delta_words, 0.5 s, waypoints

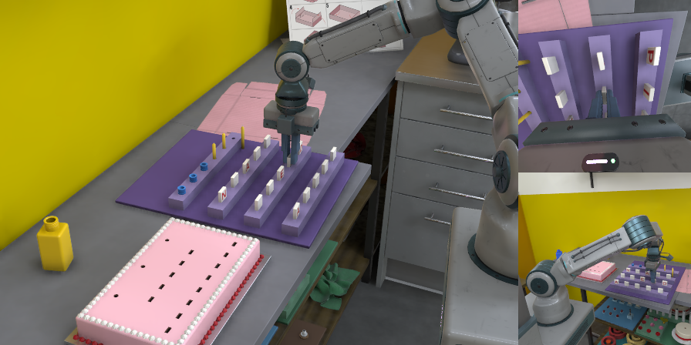R 70 752 1356, 0 100 0, 93 0 -38, 7. Base. Camera 804, 0 50 86, 100 0 0

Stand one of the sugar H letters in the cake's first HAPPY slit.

R left 7 up 55 near 13 close 3 B500500500
